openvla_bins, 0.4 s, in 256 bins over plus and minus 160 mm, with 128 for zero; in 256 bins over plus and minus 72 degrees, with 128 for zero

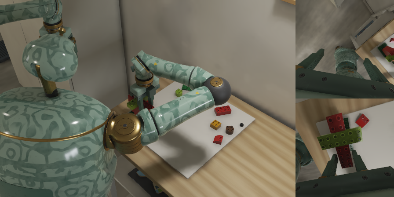R -7 28 1387, 4 74 67, 74 -47 47, 40. L -341 -171 1375, 4 74 67, 97 14 -21, 110. Base. Camera 1822, -4 -74 -67

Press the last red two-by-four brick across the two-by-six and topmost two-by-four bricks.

141 107 111 128 124 124 93 128 128 128 128 128 128 255 128 128 128
